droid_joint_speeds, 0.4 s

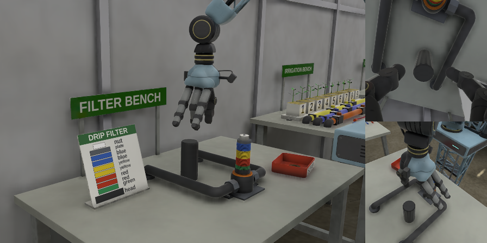R joints -23 24 5 114 -3 43 -80, 578 266 204, 0 0 -100, -34 94 0, 70, tips 0 -49 176, 30 125 157, 0 45 178, -30 125 157. Torso joints 510. Camera -202 1107 448, 70 -68 -21, -69 -72 1

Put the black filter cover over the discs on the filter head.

[0.34, 0.15, 0.41, -0.14, -0.30, 0.03, -1.48, 0.54, 0.000, 0.000, 0.000, 0.000, 0.000, 0.000, 0.000, 0.000, 0.000, 0.000, 0.000, 0.000, 0.000]
